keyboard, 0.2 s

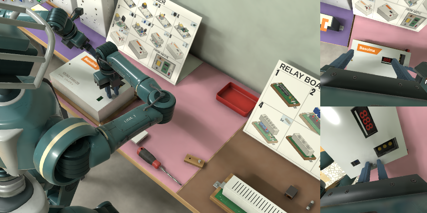R -181 1127 1034, 0 100 1, 84 -1 55, 20. L -288 1031 1180, 30 90 31, 74 -1 -67, 110. Base. Camera 1214, 0 76 65, 100 0 0

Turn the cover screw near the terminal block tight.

R> d1 s1 q24 x1
